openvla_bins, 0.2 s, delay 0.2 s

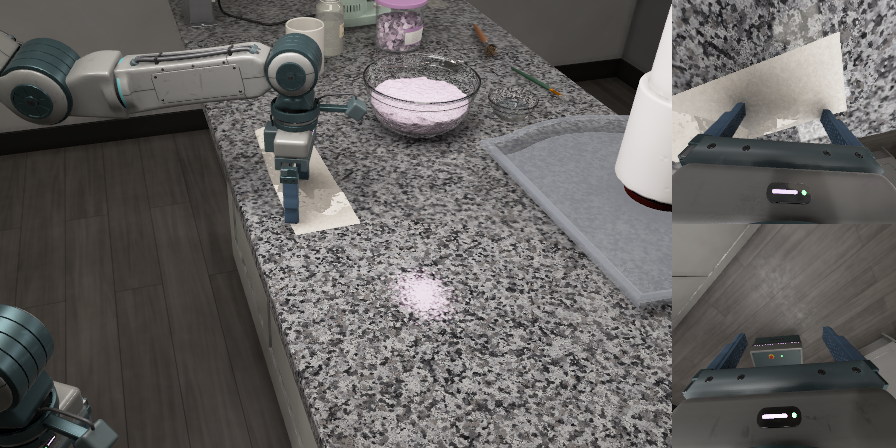R -284 279 710, -2 81 59, -29 56 -77, 110. L -59 -48 1085, -1 81 59, -9 59 -80, 110. Camera 1528, 2 -81 -59

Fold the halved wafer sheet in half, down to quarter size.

128 128 128 128 128 128 255 127 117 121 129 123 124 255
